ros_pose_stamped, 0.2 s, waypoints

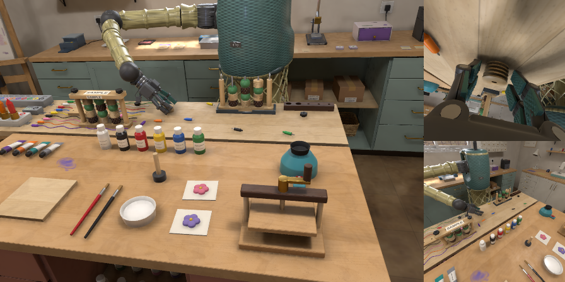R 641 -153 870, -19 68 -71, -96 -26 0, 58. Base. Camera 1735 662 1467, -75 -42 -51, -44 89 -7
pose: {position: {x: 0.6412, y: -0.1530, z: 0.8699}, orientation: {x: -0.734, y: 0.560, z: 0.304, w: 0.233}}
gripper: {position: 0.0583}
base: {forward: 0.0000, left: 0.0000, turn_left: 0.000}

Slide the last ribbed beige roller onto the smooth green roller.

pose: {position: {x: 0.6412, y: -0.1529, z: 0.8700}, orientation: {x: -0.735, y: 0.560, z: 0.304, w: 0.234}}
